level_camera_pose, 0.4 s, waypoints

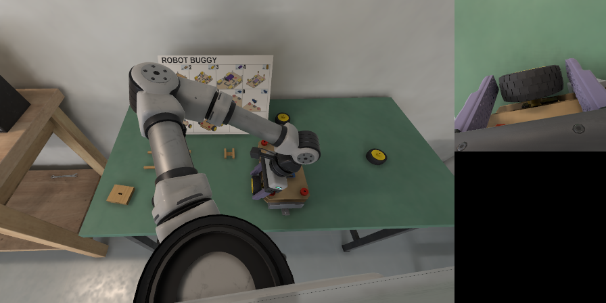R 93 580 283, -43 90 0, -1 -1 100, 75. Base. Head -7 54. Camera 635, 0 81 58, 100 0 0
R523645321457590500499499600075 B500500500 E500500

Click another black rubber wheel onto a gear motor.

R523634322456590501496497600075
